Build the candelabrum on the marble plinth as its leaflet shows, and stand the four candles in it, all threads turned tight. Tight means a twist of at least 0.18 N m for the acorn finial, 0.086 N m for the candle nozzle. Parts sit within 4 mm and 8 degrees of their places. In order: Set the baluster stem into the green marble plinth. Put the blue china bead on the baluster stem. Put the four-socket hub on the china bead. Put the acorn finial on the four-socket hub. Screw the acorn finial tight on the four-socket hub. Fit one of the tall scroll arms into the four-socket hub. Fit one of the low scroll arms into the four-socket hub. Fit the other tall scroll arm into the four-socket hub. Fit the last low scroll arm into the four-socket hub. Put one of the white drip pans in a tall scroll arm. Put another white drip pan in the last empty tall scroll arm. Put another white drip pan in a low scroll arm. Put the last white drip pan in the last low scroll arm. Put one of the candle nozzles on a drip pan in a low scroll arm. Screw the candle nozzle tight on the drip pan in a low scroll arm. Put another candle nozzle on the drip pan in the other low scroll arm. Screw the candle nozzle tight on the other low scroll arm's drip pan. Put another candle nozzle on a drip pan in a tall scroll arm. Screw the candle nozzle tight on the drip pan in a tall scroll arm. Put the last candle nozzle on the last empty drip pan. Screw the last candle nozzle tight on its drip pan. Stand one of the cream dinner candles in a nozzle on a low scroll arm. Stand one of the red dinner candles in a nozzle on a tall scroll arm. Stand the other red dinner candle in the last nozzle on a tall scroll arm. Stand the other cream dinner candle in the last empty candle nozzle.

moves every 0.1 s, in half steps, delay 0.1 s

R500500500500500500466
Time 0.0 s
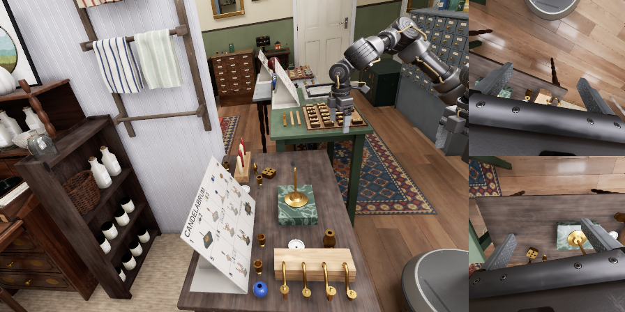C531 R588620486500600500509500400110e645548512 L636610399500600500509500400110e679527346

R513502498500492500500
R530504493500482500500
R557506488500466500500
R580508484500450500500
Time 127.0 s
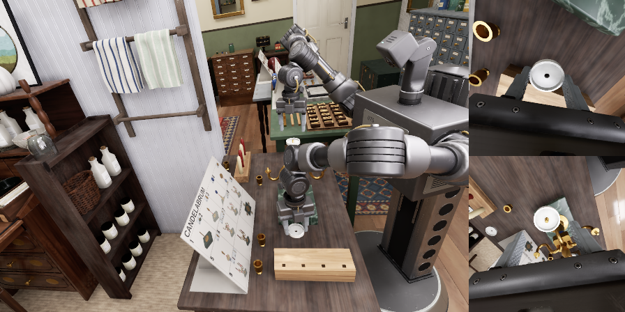C531 R542618486500600497593499463076e559543551 L528670405500600500600500509054e562571362

L503374507502512500500
L503376507500512500500
L504376509500514498500
L507378516502514498500
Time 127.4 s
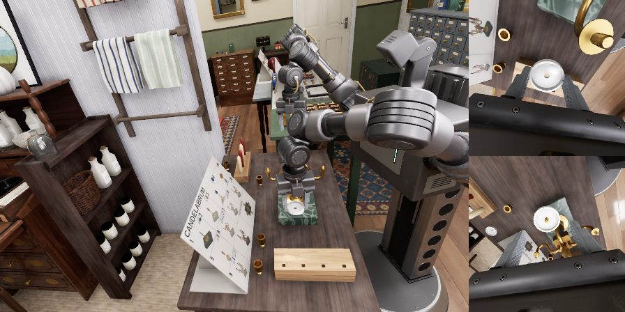C531 R542618486500600497593499463076e559543551 L529645406500600501600500501054e572555363

L512386525502512500500
L518402536500512500500e543444541
L522446545500510500500e526464537
L524488547500508500500
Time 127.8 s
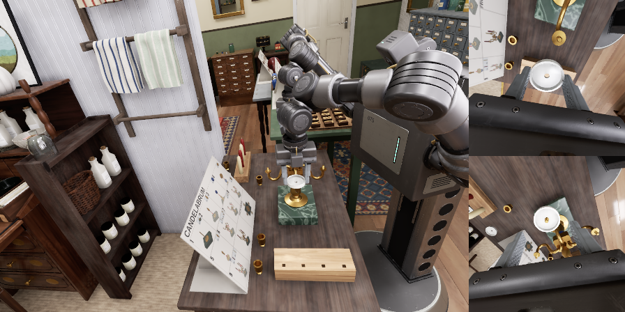C531 R542618486500600497593499463076e559543551 L530624410500600503600500493054e581543369

R500500500 L515522531
L506532511
L500524500
hold
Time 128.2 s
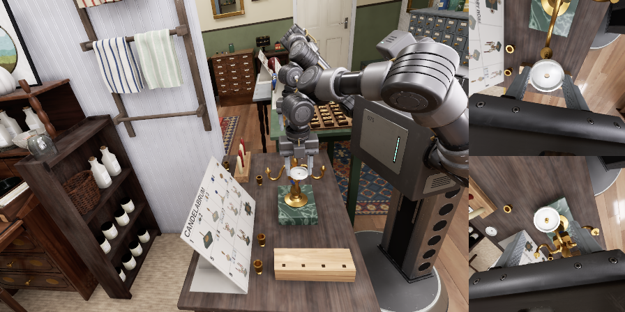C531 R542618487500600497593499463076e559543551 L534622417500600502599500488054e581543372

hold
hold
hold
L497500514
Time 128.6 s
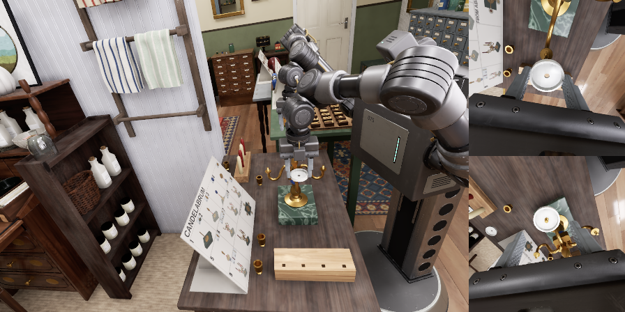C531 R542618486500600497593499463076e559543551 L534624417500600502599500488054e581543371

L496502530
L497506536500500498500
L496510530
L497514516502500500500
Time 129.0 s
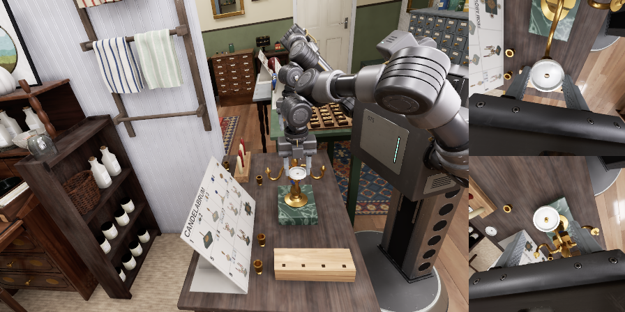C531 R542618486500600497593499463076e559543551 L534624422501600502599500488054e579544375

L499518504
L502522498
L500522500
L500522500
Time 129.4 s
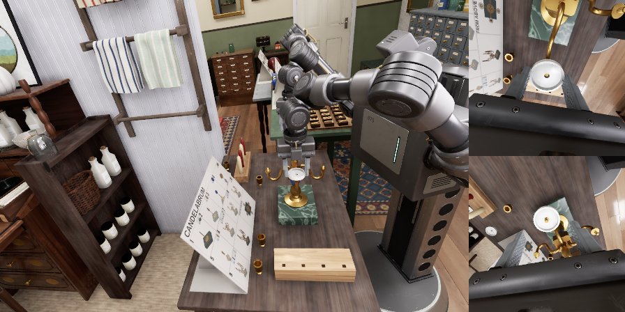C531 R542618486500600497593499463076e559543551 L533628424501600503599500488054e577546375

L500520500
L502514500
hold
hold
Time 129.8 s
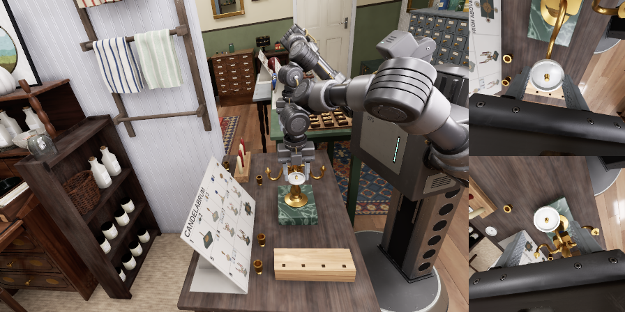C531 R542618486500600497593499463076e559543551 L533632424501600503599500488054e575548375

L500500500
hold
L500500500500500500514
hold
hold
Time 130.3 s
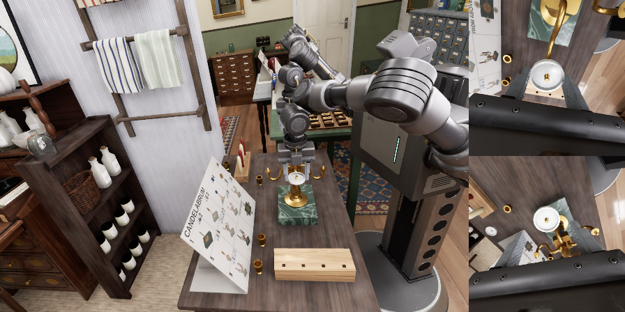C531 R542618486500600497593499463076e559543551 L533632424501600503599500488055e575548375

L500500500
R490498500500492500500 L500490500
R473494503500480502500 L500472500
R448496507499462504500 L494450497500496500481
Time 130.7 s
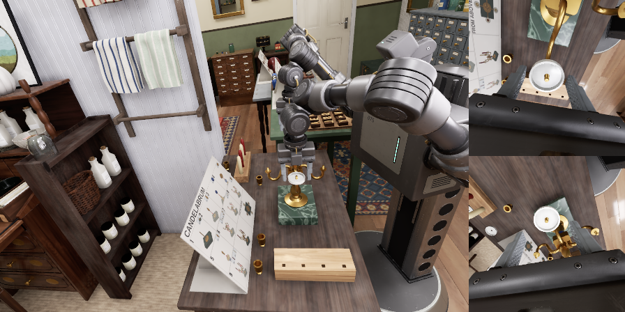C531 R542618486500600497593499463076e559543550 L533632424501600503599500488068e575547375

R425502508499444508500 L487432492500490500500
R411518510498430510500e481512492 L466438484498472500500
R406540511498420510500e475520493 L440466475498448498500
R404558511500416512500e467528494 L420496469498430498500
